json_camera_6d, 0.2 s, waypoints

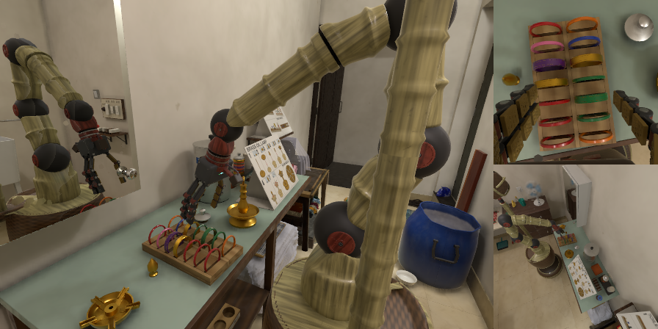R -134 135 740, -31 83 46, 59 -21 78, 98. Base. Camera 501, 2 -96 -29
{"arm": {"position": [-0.134, 0.135, 0.740], "rotation": [-0.748, -0.513, 0.422, 0.587, -0.214, 0.781], "gripper": 0.098}, "base": [0.000, 0.000, 0.000]}

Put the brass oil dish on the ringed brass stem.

{"arm": {"position": [-0.167, 0.163, 0.697], "rotation": [-0.796, -0.506, 0.331, 0.491, -0.222, 0.842], "gripper": 0.132}, "base": [0.000, 0.000, 0.000]}
